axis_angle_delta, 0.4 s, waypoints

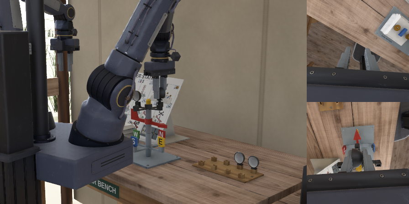R 392 -160 251, 0 0 -100, -97 25 0, 20. L 403 299 316, -1 0 -100, 21 -98 0, 31. Base. Camera -960 -997 533, 83 53 -19, 54 -84 0

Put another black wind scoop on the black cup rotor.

right position: 0.0 0.0 -1.8; rotation: -0.29 0.30 0.91 0.1; gripper: 0.0
left position: 0.0 0.0 0.0
base: 0.0 0.0 0.0
